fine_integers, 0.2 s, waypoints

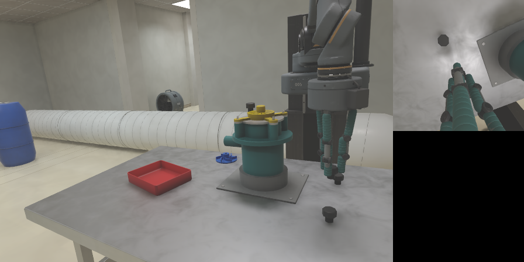R 584 134 859, -2 0 -100, 32 -95 0, 25. Camera 1204 192 1104, -81 -54 -23, -54 84 -9
58368,13390,85855,31000,5055,-278,2500

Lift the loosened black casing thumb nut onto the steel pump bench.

58516,13800,81275,31401,-1017,-128,1623
